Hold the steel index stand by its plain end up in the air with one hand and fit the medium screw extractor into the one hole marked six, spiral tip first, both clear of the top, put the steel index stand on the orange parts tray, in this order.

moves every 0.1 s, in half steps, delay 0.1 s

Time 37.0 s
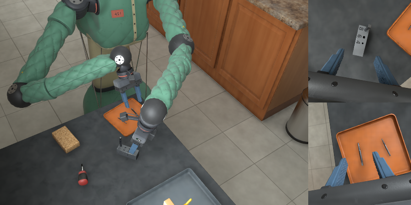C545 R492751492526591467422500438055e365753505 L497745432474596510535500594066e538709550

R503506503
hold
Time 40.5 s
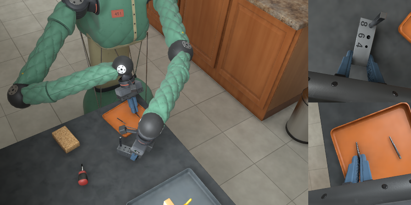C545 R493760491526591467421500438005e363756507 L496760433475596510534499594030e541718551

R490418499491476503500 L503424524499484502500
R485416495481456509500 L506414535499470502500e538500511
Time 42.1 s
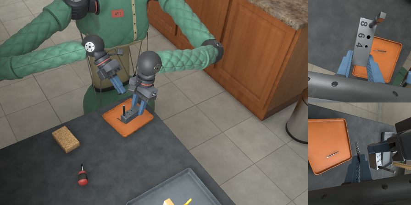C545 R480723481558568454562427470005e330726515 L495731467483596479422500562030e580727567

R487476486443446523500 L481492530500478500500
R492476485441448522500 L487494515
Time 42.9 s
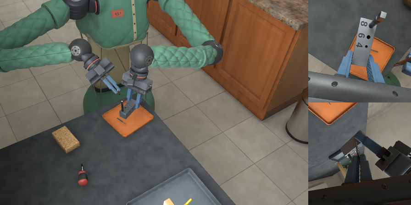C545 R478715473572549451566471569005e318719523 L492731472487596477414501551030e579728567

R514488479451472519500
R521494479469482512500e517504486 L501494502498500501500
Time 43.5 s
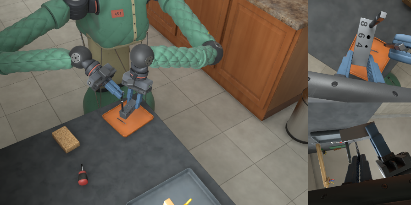C545 R482714467576543451554500584005e321720521 L492731471487596476414500551030e579729567

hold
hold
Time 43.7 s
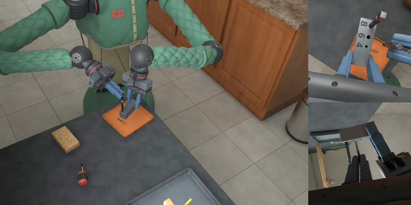C545 R482714467576543451554500584005e321720521 L492731471487596476414501551030e579729568

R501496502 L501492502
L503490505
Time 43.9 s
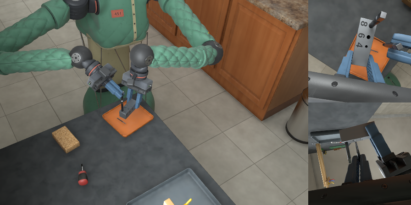C545 R482714467576543451554500584005e321720521 L492731471487596476414501551030e579729568

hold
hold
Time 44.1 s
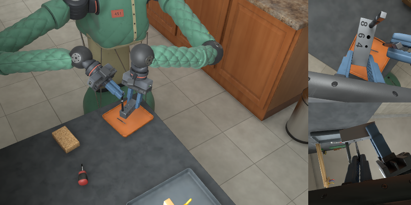C545 R482714467576543451554500584005e321720521 L492731472487596476414501551030e580728568

L501492502
hold
R501496502498500499500
R504496501495500494500
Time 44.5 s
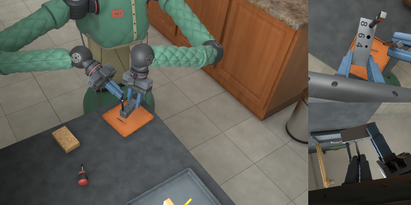C545 R482714467576543451554500584005e321720521 L492730472487596476414501551030e580728568

R507496496491500487500
R511498491487500480500
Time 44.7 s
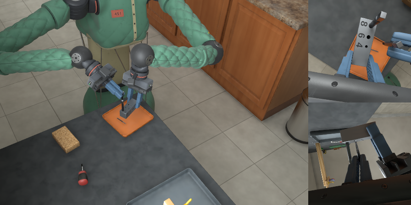C545 R482714467577540450554500584005e321721521 L492730472487596476414501551030e580728568

R514498489486498475500
R513500491489498480500
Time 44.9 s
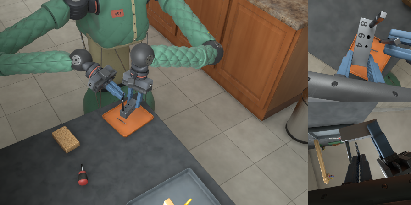C545 R484714465580531449554500584005e320723522 L492730472487596476414501551030e580728568

R511504493491500487500
R507502496495500494500
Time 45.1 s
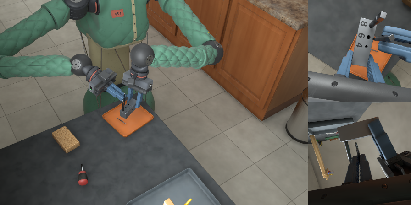C545 R485715464582524448554499584005e320726523 L492730472487596476414501551030e580728568

hold
hold
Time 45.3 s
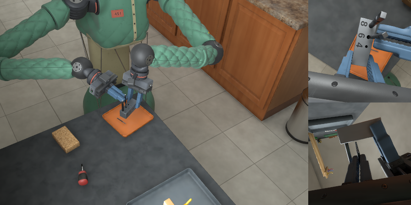C545 R485715463582523448554499584005e320726523 L492730472487596476414501551030e580728568

hold
hold
R501500502
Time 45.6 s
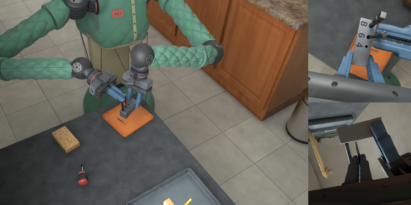C545 R485715463582523448554499584005e320726523 L492730472487596476414501551030e580728568

R501504502
R501508502
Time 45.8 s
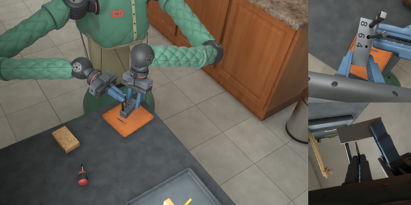C545 R485716463582523448554499584005e320726523 L492730472487596476414501551030e580728568

R501510504501500498500
R501514504
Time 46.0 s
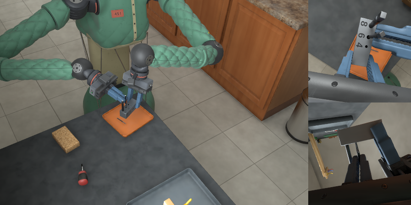C545 R485717463582523448554499584005e320727523 L492730472487596476414501551030e580728568

R501516504
R501514502
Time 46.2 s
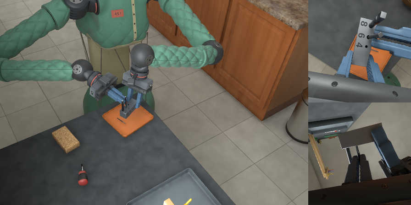C545 R485719463583522448554498584005e320728523 L492730472487596476414501551030e580728568

R501514502
R501512502
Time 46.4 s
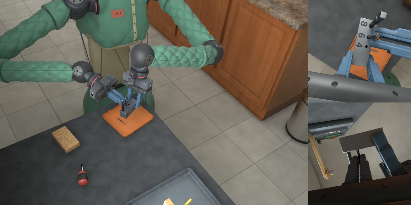C545 R485721463583522448553499584005e320728524 L492730472487596476414501551030e580728568

R501506502
R501500502
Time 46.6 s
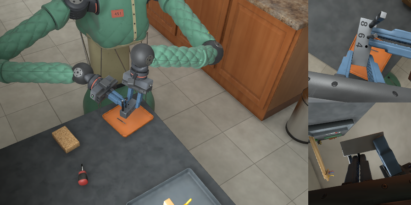C545 R485722463583522448553499584005e320729524 L492730472487596476414501551030e580728568

hold
hold
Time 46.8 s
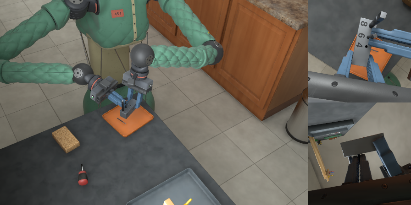C545 R485722463583522448553498585005e320729524 L492731472487596477414501551030e580728568

R501496504499500502510
R503494505499500502508
hold
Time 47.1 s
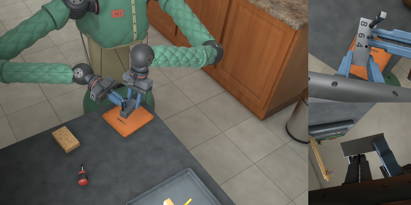C545 R485722463582523448553499584013e320729524 L492730472487596476414501551030e580728568

R501496504
hold
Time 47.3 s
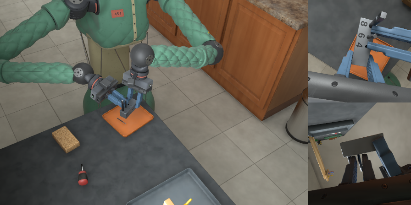C545 R486722464582523448553499585013e320729523 L492730472487596476414501551030e580728568

hold
hold
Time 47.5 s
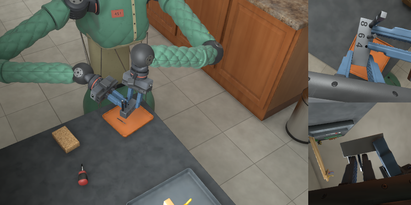C545 R485722464582523448553499585013e320729524 L492730472487596476414501551030e580728568

hold
R491496510
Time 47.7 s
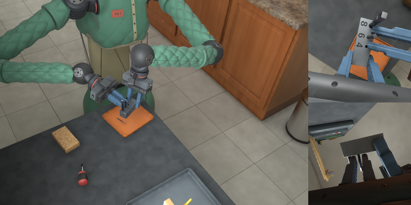C545 R485722464582523448553499585013e320729524 L492730472487596476414501551030e580728568

R480494519
R462490530
